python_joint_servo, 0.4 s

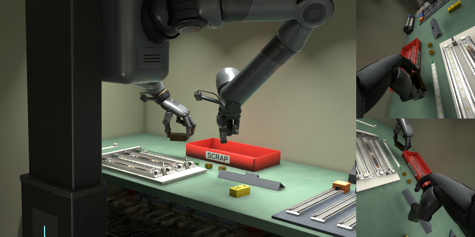R joints 81 71 -128 133 -3 -40 102, 414 -109 995, -1 0 -100, 87 49 -1, 19, tips 17 22 107, 26 71 109, 6 44 74, -13 40 67. L joints 32 64 -56 105 75 -36 -28, 554 197 956, 13 2 -99, -43 90 -3, 53, tips 15 -12 124, 27 -82 125, 6 -82 125, -14 -42 57. Torso joints 826. Base. Camera -890 -1034 1331, 75 64 -16, 65 -76 2
right.servo_j([1.408, 1.245, -2.228, 2.320, -0.050, -0.692, 1.786])
right.gripper.move(0.019)
right.move_thumb(0.017, 0.022, 0.107)
right.move_index(0.026, 0.071, 0.109)
right.move_middle(0.006, 0.044, 0.074)
right.move_ring(-0.013, 0.040, 0.067)
left.servo_j([0.558, 1.119, -0.969, 1.828, 1.312, -0.624, -0.496])
left.gripper.move(0.053)
left.move_thumb(0.015, -0.012, 0.124)
left.move_index(0.027, -0.082, 0.125)
left.move_middle(0.006, -0.082, 0.125)
left.move_ring(-0.014, -0.042, 0.057)
torso.move(0.826)
base.move(0.000, 0.000, 0.000)

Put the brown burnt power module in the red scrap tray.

right.servo_j([1.407, 1.245, -2.228, 2.321, -0.052, -0.693, 1.787])
right.move_index(0.027, 0.072, 0.109)
right.move_middle(0.006, 0.043, 0.074)
right.move_ring(-0.013, 0.040, 0.066)
left.servo_j([0.842, 0.723, -0.977, 1.263, 1.663, -0.913, -1.221])
left.gripper.move(0.038)
left.move_thumb(0.019, -0.036, 0.120)
left.move_index(0.026, -0.070, 0.123)
left.move_middle(0.006, -0.069, 0.122)
left.move_ring(-0.014, -0.043, 0.056)
